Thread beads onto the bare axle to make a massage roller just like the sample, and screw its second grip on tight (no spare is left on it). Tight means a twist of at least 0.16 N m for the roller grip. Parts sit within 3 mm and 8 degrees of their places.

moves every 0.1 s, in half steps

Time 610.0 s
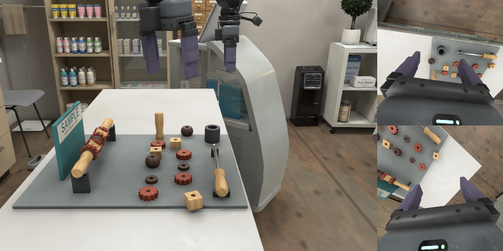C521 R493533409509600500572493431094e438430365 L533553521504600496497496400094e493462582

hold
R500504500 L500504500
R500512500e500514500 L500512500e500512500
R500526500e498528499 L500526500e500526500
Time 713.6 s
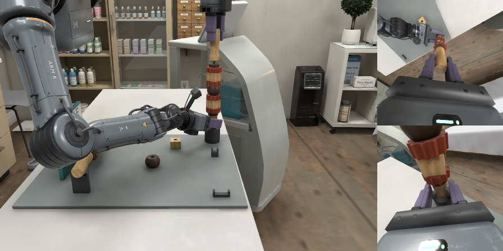C521 R522597517566531568572500431042e438565404 L520530515500600500563500578029e479444576

L500506500
L500506500
hold
L500500500
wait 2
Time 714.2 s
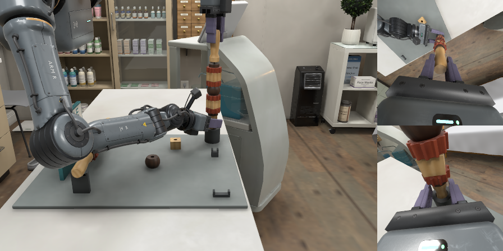C521 R522597517566531568572500431042e438565404 L520531515500600500563500578029e479445576

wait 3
R500500500500500500460
R500500500500500500460
R500500500500500500460
hold
R500500500500500500470
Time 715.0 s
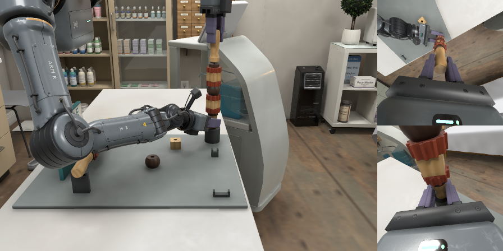C521 R522597517566531568572500430029e438565404 L520531515500600500563500578029e479445576

hold
hold
L500500500501516498500
L500500500501538498500
L500500500500564500500
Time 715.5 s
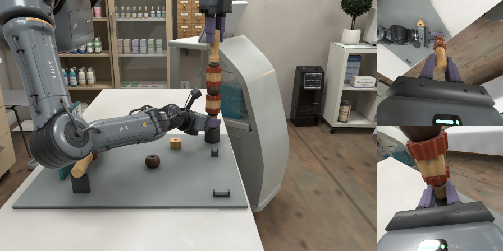C521 R522597517566531568572500430029e438565404 L520531515500600500577500563029e479444576

L500500500501590498500e485480489
L500500500501604498500
L500500500501606498500
L500500500501606498500e481474483
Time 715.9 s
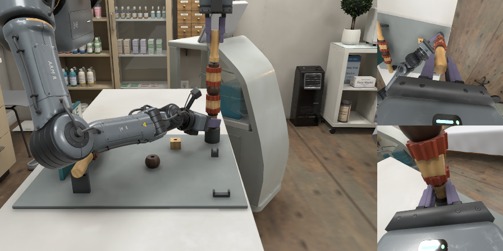C521 R522597517566531568572500430029e438565404 L520531515500600500600500490029e476440574

L502500501501606498500
L502500501501606498500
L500500500501606498500e480476480
L500500500501606498500
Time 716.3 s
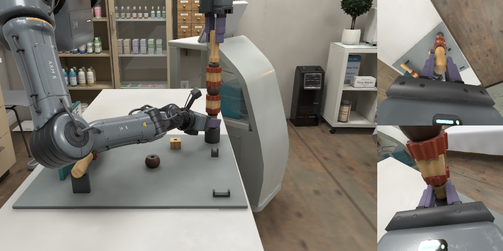C521 R522597517566531568572500430029e438565404 L520531515500600500561500421029e471434570

L500500500501606498500e490488489
L502500501501606498500e499500497
L502500501501608498500
L500500500501606498500e498500499
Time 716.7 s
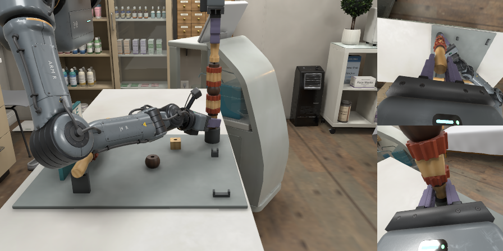C521 R522597517566531568572500430029e438565404 L520531515501600500484500401029e469432568

L500500500503606499500
L501500503502606501500e501500498
L501500503503606499500e507504505
L499500502503606499500
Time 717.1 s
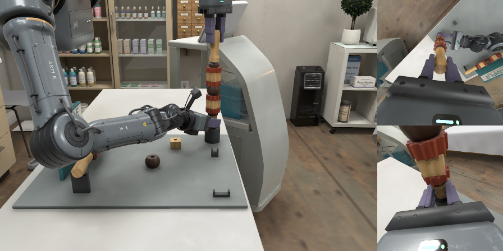C521 R522597517566531568572500430029e438565404 L520531515500600500417500444029e470433569

L500500500503606499500e497496492
L500500500503608499500e503504499
L502500501503606499500
L502500501501606498500e498498495
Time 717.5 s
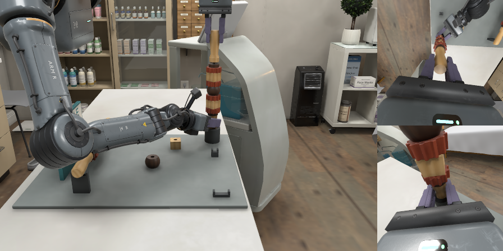C521 R522597517566531568572500430029e438565404 L520531515500600500403500523029e469432568

L500500500501608498500e505504504
L502500501501606498500
L502502501500606500510
L500502500500582500500
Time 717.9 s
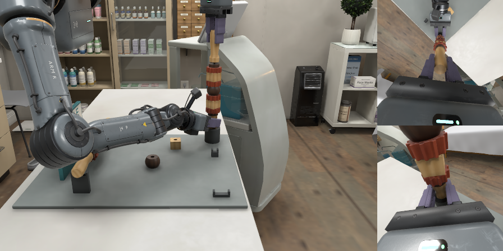C521 R522597517566531568572500430029e438565404 L520531515500600500448500585029e468431567

L498502499500548500500
L498502499500508500500
L500500500500470500500
L502498501500434500500
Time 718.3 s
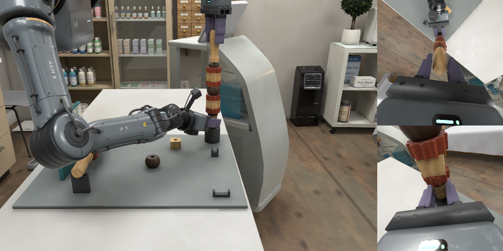C521 R522597517566531568572500430029e438565404 L520531515500600500444500583039e468431566

L500500500500408500500
L500502500500396500500
L500500500500394500500
L500500500500394500500
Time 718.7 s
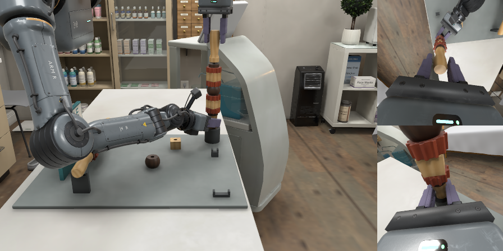C521 R522597517566531568572500430029e438565404 L520532515500600500402500518039e472435571

L500500500500392500500
L500500500500394500500
L500500500500394500500e516518509
L500500500500394500500
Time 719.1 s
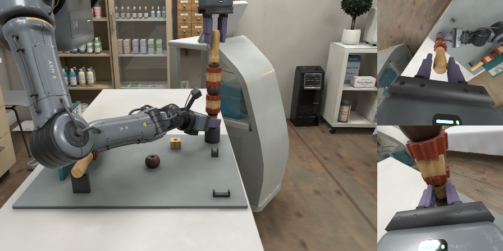C521 R522597517566531568572500430029e438565404 L520531515500600500420500440039e476440574

L500500500500392500500
L500500500500392500500
L500500500500394500500
L500502500500394500500e503504497
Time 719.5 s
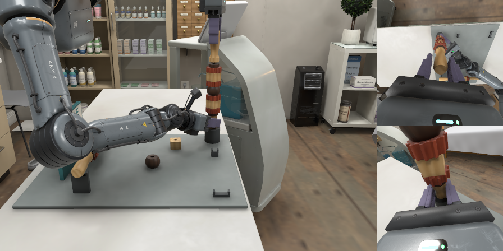C521 R522597517566531568572500430029e438565404 L520532515500600500489500401039e480446577

L500500500500394500500e496494494
L500500500500394500500e496496494
L500500500500394500500e499500497
L500500500500392500500e501498498
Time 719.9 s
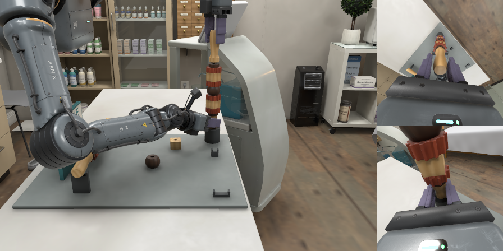C521 R522597517566531568572500430029e438565404 L520532515500600500565500424039e479445576

L500500500500392500500e502500501
L500500500500394500500e500500500
L500500500500394500500e500502500
L499500497500392500500e498500499
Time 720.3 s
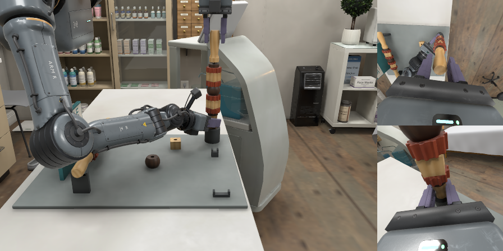C521 R522597517566531568572500430029e438565404 L520532515500600500600500497039e479445576

L501500498500392500500e500502500
L500500500500394500500e499500502
L500500500498394499500e501500503
L500500500498392499500e499498502
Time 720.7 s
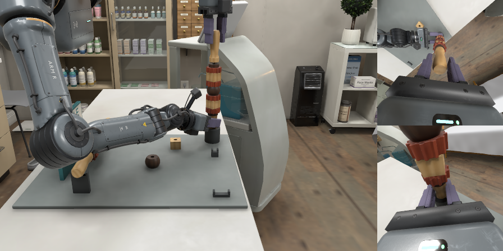C521 R522597517566531568572500430029e438565404 L520532515501600500570499571039e479445576

L500500500500394500482
L500500500500418500500
L500500500499452502500
L500500500500478500500
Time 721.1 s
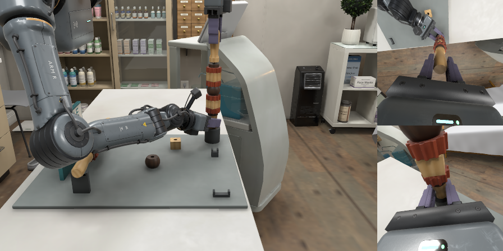C521 R522597517566531568572500430029e438565404 L520532515500600500525500597030e481448577

L500500500500492500500
Le496494500
hold
hold
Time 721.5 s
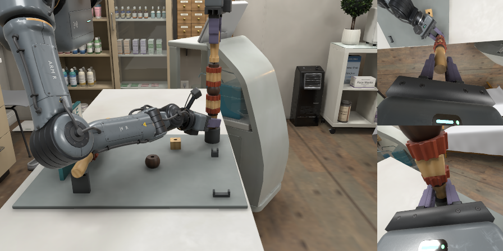C521 R522597517566531568572500430029e438565404 L520532515500600500524500597029e481447577

hold
L500500500500522500500
L500500500500548500500
L500500500500576500500
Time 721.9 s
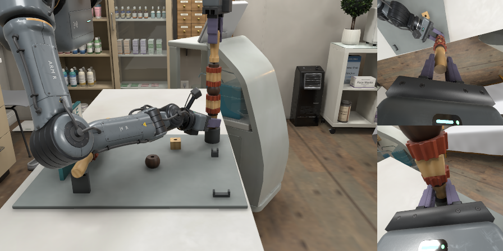C521 R522597517566531568572500430029e438565404 L520532515500600500547500588029e480446577

L500500500500596500500e486478492
L500500500500604500500
L500500500500608500500
L500500500500608500500e482474486
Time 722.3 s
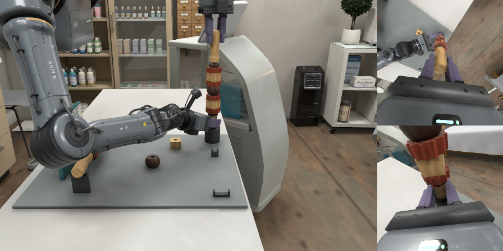C521 R522597517566531568572500430029e438565404 L520532515500600500596500527029e477442575

L499500502500606500500
L500502500501606498500
L500502500501606498500e480476480
L500502500501606498500
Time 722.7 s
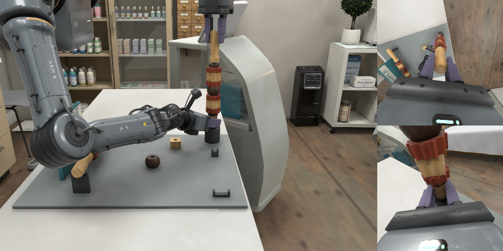C521 R522597517566531568572500430029e438565404 L520532515500600500585500448029e473436571

L499502502501606498500
L500502500501606498500
L500502500501606498500e490490489
L500502500501608498500e499500497
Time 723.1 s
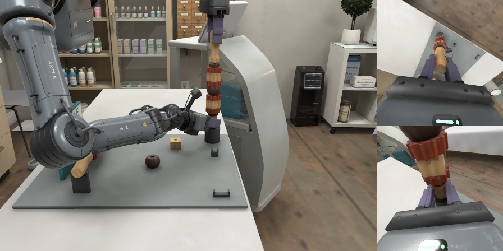C521 R522597517566531568572500430029e438565404 L520532515500600500520500402029e470433568

L500502500500608500500e501500498
L502502501500606500500e501500498
L500502500500606500500e504502502
L500502500500606500500e500500500
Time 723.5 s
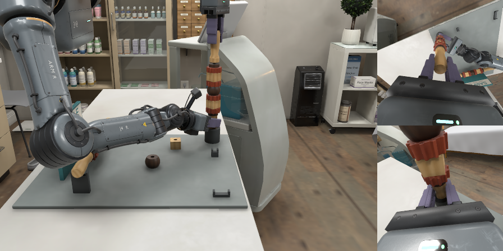C521 R522597517566531568572500430029e438565404 L520532515500600500442500418029e470433568

L500502500501606498500e498500499
L500502500501606498500e501504503
L500502500500608500500e500500500
L500502500500608500500e501498498
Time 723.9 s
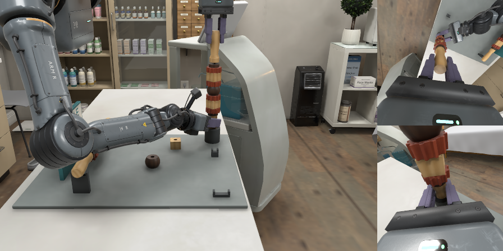C521 R522597517566531568572500430029e438565404 L520532515500600500401500487029e470433568

L500502500500606500500e504502502
L500502500500606500500e500500500
L500502500500606500500e498500499
L500502500500606500500
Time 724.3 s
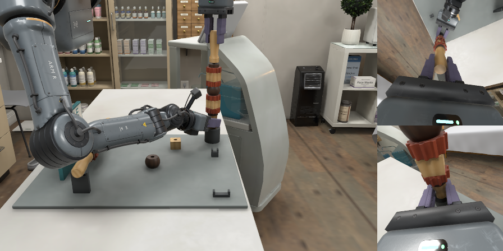C521 R522597517566531568572500430029e438565404 L520532515500600500423500563029e469433568

L500502500500602500510
L500502500500572500500
L500502500500536500500
L500502500501496498500
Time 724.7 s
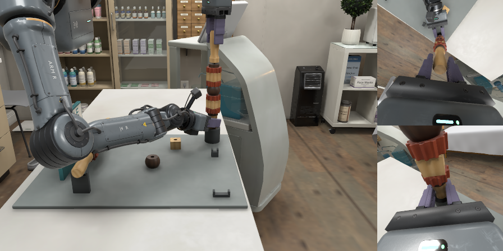C521 R522597517566531568572500430029e438565404 L520532515500600500457500590039e467430565

L500500500501460498500
L500498500500426500500
L500498500500402500500
L500500500500394500500
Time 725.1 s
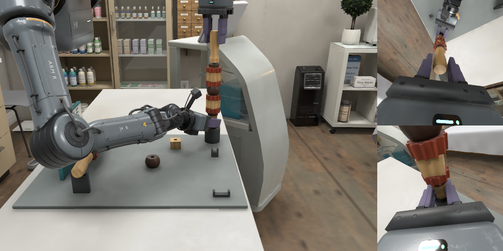C521 R522597517566531568572500430029e438565404 L520532515500600500413500549039e470433568

L500500500500394500500
L502500501500394500500
L500500500500394500500
L500502500500392500500
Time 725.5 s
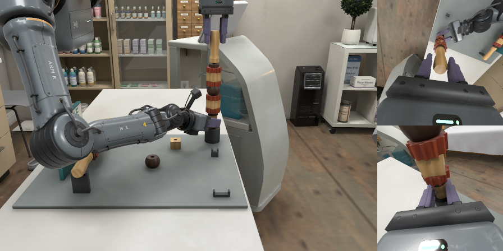C521 R522597517566531568572500430029e438565404 L520532515500600500405500470039e475438572

L500500500500392500500
L500500500500394500500e513518510
L500500500500394500500
L500500500500394500500
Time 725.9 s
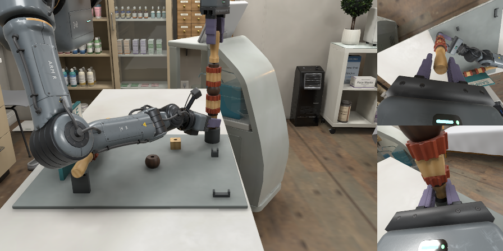C521 R522597517566531568572500430029e438565404 L520532515500600500457500410039e478443575

L500500500500394500500e512516507
L500502500500394500500e503502499
L501500498500392500500e501500498
L500500500500392500500e499500497
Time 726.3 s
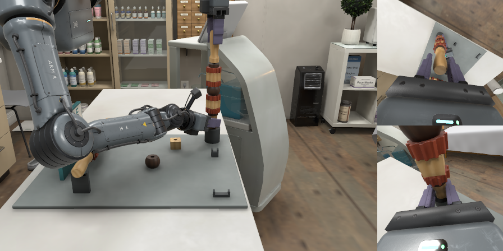C521 R522597517566531568572500430029e438565404 L520532515500600500537500407039e480445576

L500500500500394500500e500502500
L498500499500394500500e501500498
L500500500500394500500e503502499
L500500500500394500500e501500498
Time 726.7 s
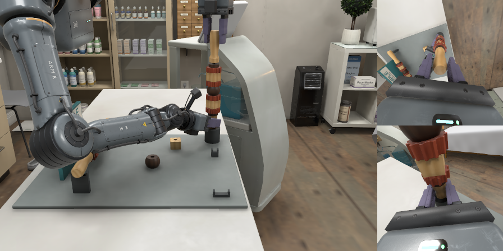C521 R522597517566531568572500430029e438565404 L520532515500600500593500464039e480446576

L500500500500392500500e500500500
L500500500500392500500e499498497
L500500500500394500500e500502500
L500500500500394500500e500500500
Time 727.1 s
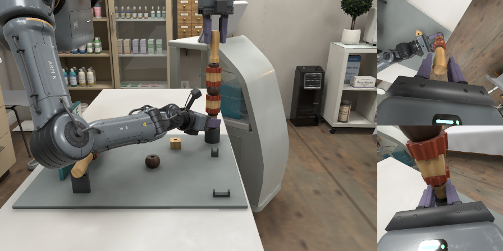C521 R522597517566531568572500430029e438565404 L520532515500600500590499544039e480446576

L500500500500394500500e502502501
L500500500500394500500e500498500
L500500500500398500482
L500500500500426500500e505510504
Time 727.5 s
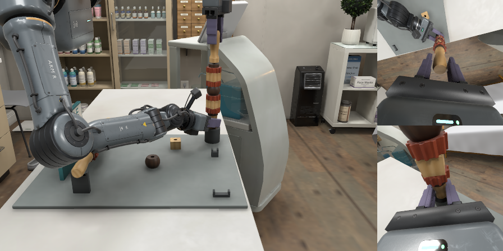C521 R522597517566531568572500430029e438565404 L520532515500600501534499594039e480446576

L500500500498460499500
L500498500500484500500
L500500500
L500502500500500500500
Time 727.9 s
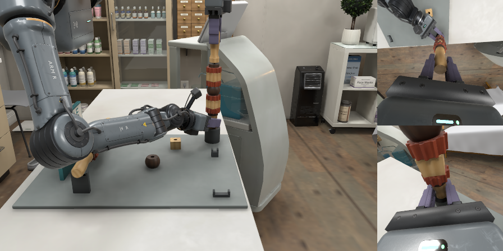C521 R522597517566531568572500431029e438565404 L520532515500600500523500597029e481447576

hold
hold
hold
L500502500500522500500
L500502500500548500500
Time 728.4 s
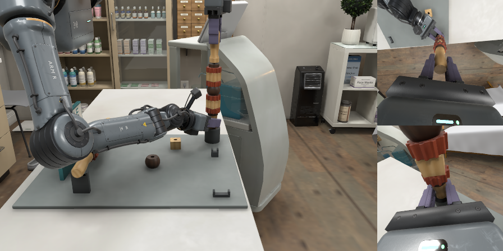C521 R522597517566531568572500430029e438565404 L520532515500600500529500596029e480447577

L500502500500576500500e490482493
L500502500500596500500
L500502500500606500500
L500502500500606500500e483476488
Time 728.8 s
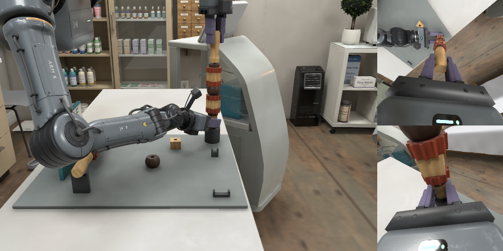C521 R522597517566531568572500430029e438565404 L520532515500600500583500556029e478443575

L500502500500606500500
L497502501500608500500
L497502501500608500500e481476483
L500502500502608501500
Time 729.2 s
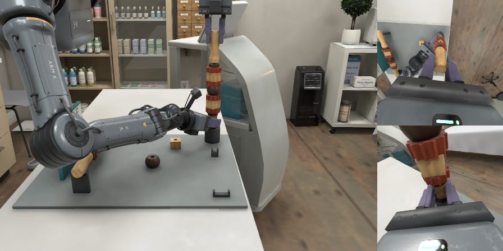C521 R522597517566531568572500430029e438565404 L520532515500600500597500477029e474437572

L500502500503606499500
L500502500501606498500e480478480
L499502502500608500500e484484487
L500502500500608500500e494496493
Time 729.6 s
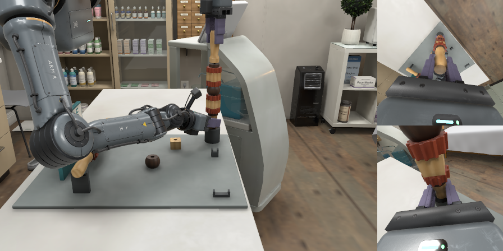C521 R522597517566531568572500430029e438565404 L520532515500600500549500413029e470433569

L500502500501606498500e501500498
L500502500501606498490e502500501
L500502500500606500500e500500500
L500502500500608500500e501502498
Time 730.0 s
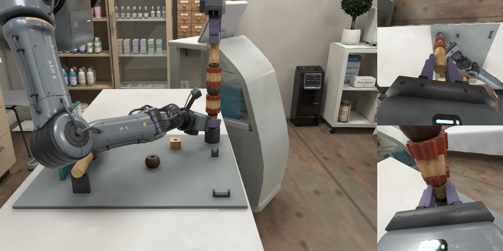C521 R522597517566531568572500430029e438565404 L520532515500600500470500405029e470433568

L500502500500608500500e502502501
L500502500500606500500e500500500
L500502500501606498500e500500500
L500502500501608498500e502502501
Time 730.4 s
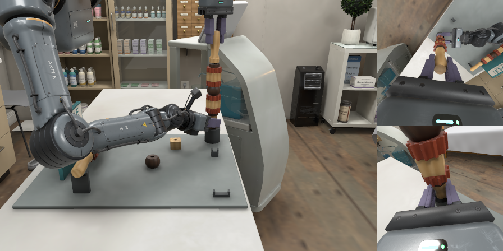C521 R522597517566531568572500430029e438565404 L520532515500600500410500457029e470433568

L502502501500608500500e502502501
L502502501500606500500e500500500
L500502500501606498500e500500500
L500502500501608498500e497498497
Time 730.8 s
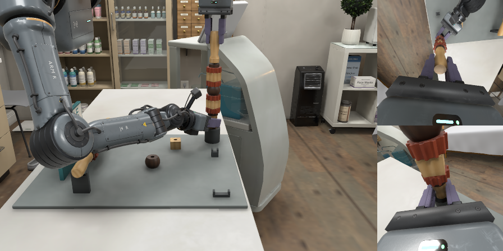C521 R522597517566531568572500430029e438565404 L520532515500600500407500537029e470433568

L500502500500608500500
L500502500500600500510
L500502500501572498500
L500502500501536498500
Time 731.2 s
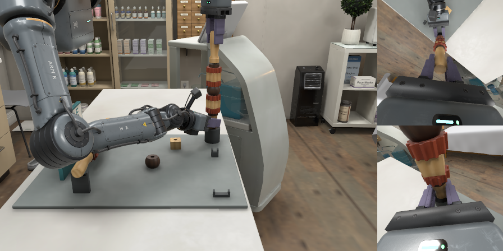C521 R522597517566531568572500430029e438565404 L520532515500600500454500589029e467430565

L500502500500494500500
L500502500500458500500
L502500501501426498500
L500498500501404498500
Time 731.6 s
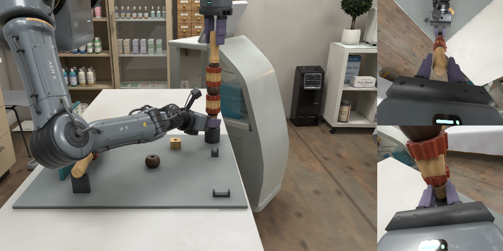C521 R522597517566531568572500430029e438565404 L520532515500600500432500573039e469432567

L500500500500394500500
L500500500500392500500
L500500500500394500500
L500500500500394500500
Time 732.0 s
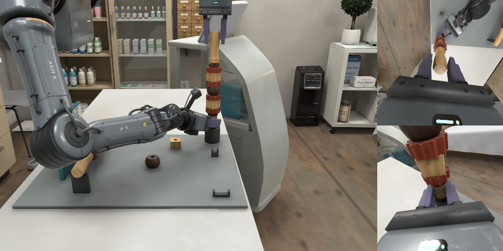C521 R522597517566531568572500430029e438565404 L520532515500600500400500500039e473437572

L500500500500394500500e516518513
L500500500500392500500
L502500501500392500500
L500502500500394500500
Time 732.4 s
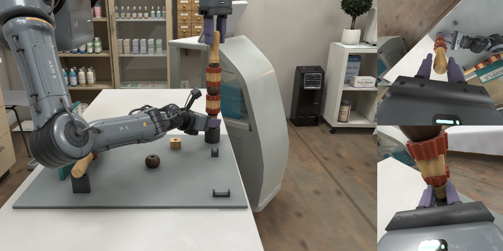C521 R522597517566531568572500430029e438565404 L520532515500600500432500427039e477442575

L500500500501394498500
L500500500500394500500e510518507
L500500500500394500500e500502500
L501500498500394500500
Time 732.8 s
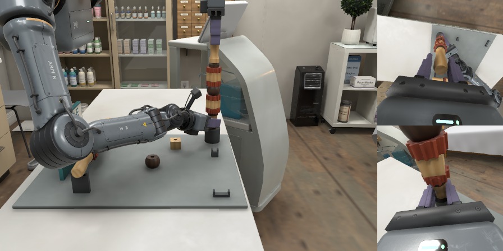C521 R522597517566531568572500430029e438565404 L520532515500600500507500400039e480445576

L499500497500392500500e501498498
L500500500500392500500e498498499
L499500502500394500500e496496498
L500502500500394500500
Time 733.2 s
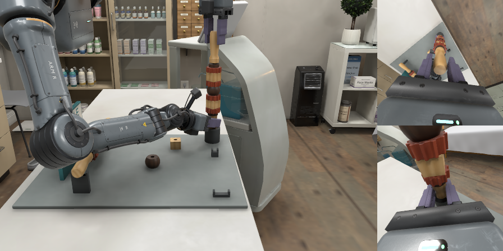C521 R522597517566531568572500430029e438565404 L520532515500600500578500437039e480446576

L500500500500394500500e501498498
L500500500500392500500e500498500
L500500500500392500500e498496499
L500500500500392500500e499502502
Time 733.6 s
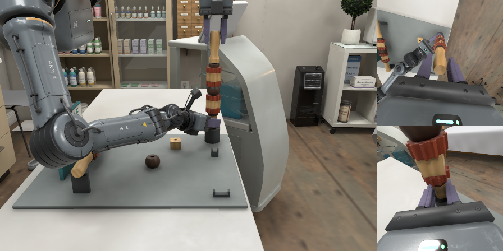C521 R522597517566531568572500430029e438565404 L520532515500600500599500515039e480446576

L500500500500394500500e498498499
L500500500500394500500e501502503
L500500500500394500500e499498502
L500500500498398499482e501502503
